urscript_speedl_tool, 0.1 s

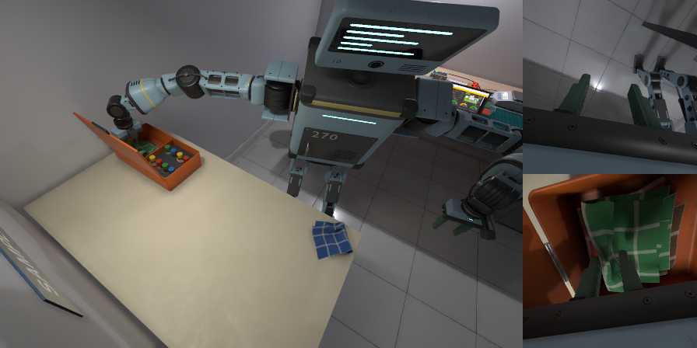R -538 757 812, -3 100 -3, 53 4 85, 26. L 660 680 399, 3 100 6, -93 0 36, 54. Base. Camera 831, 4 74 67, 100 -6 0

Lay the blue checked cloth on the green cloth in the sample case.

speedl(in_tool([-0.036, -0.015, 0.001, 0.27, 0.04, 0.09]), a=5) # right
rq_move(195) # right
speedl(in_tool([0.000, 0.000, 0.000, 0.00, 0.00, 0.00]), a=5) # left
rq_move(129) # left
set_base([0.000, 0.000, 0.00])
